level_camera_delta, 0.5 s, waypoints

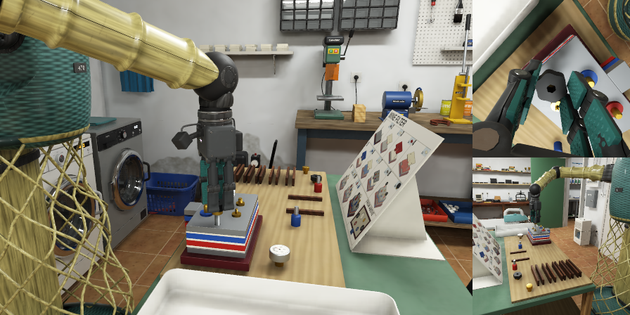R -38 255 622, 1 100 -1, -34 1 94, 34. Base. Camera 1266, 0 27 96, 100 0 0

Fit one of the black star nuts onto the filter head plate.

R500508501500501500490
